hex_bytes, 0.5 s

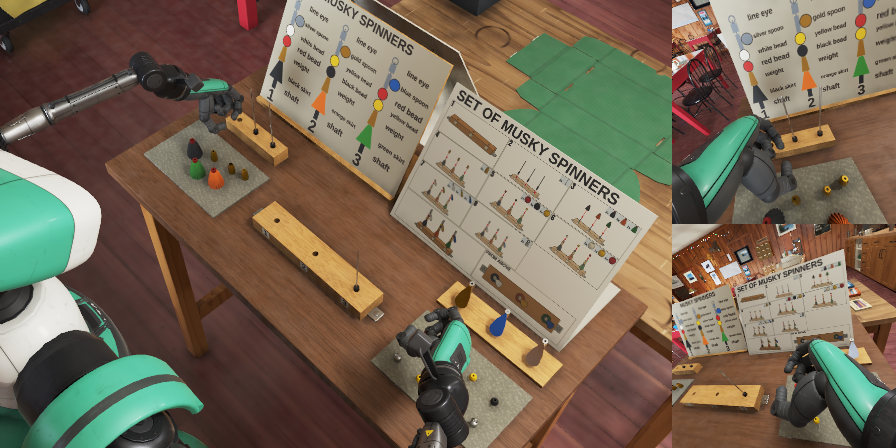R 134 1026 581, -47 58 67, 81 -1 58, 11, tips 18 28 106, 18 65 107, 6 43 74, -10 40 66, -22 39 60. L -216 1106 1094, 30 93 -22, -58 0 -81, 10, tips 18 -30 107, 18 -65 108, 6 -44 74, -10 -41 66, -22 -39 59. Base. Camera 1181, 0 80 60, 100 -1 0

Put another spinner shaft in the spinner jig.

800800800800800800E2E8008008008008008008008008008008008008008008008665EF8E38027FF7E1E65800800800800800800800800800800800800800800800800800800
